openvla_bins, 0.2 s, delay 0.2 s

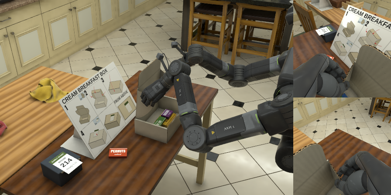R 104 -101 1598, -58 74 35, 8 -38 92, 1, tips 18 37 124, 21 55 126, 4 50 124, -12 54 121, -27 50 109. L 0 2 1432, -24 40 88, 77 -48 42, 1, tips 18 -38 124, 20 -57 126, 4 -51 125, -12 -54 121, -27 -50 109. Base. Camera 969, -1 -85 -53

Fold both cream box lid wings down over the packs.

141 142 128 143 113 149 0 127 127 128 128 128 128 128 128 128 128 128 128 128 128 128 141 143 129 141 113 153 0 128 128 128 128 128 128 128 128 128 128 128 128 128 128 128 128 128 128
